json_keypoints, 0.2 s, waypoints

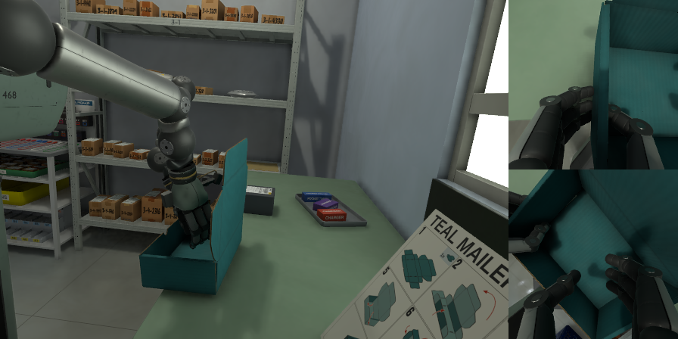R 552 -29 889, 12 22 -97, 76 -64 -5, 37, tips 0 -28 145, 23 27 147, 0 26 147, -23 27 146. L 534 125 830, 57 -8 -82, -10 -99 3, 5, tips 0 15 144, 23 -7 144, 0 -7 144, -23 -7 145. Base. Camera 738 -709 1218, -8 97 -23, 99 9 7
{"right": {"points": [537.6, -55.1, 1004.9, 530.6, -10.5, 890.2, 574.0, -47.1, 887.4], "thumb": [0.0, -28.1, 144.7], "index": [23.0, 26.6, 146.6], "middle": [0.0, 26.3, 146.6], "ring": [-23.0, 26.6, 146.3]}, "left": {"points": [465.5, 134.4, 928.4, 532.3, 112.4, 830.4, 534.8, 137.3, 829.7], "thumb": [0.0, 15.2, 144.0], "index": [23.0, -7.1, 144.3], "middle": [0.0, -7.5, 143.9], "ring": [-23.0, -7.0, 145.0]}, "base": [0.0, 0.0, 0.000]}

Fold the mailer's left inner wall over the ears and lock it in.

{"right": {"points": [532.0, -54.8, 1015.8, 533.5, 5.2, 908.2, 575.4, -32.3, 902.7], "thumb": [0.0, -28.8, 144.9], "index": [23.0, 26.3, 146.7], "middle": [0.0, 26.0, 146.5], "ring": [-23.0, 27.2, 146.3]}, "left": {"points": [465.8, 135.4, 928.2, 533.1, 115.8, 830.2, 535.0, 135.7, 829.6], "thumb": [0.0, 4.2, 139.0], "index": [23.0, -1.0, 141.3], "middle": [0.0, -2.3, 141.7], "ring": [-23.0, 1.6, 141.1]}, "base": [-0.1, 0.1, 0.000]}
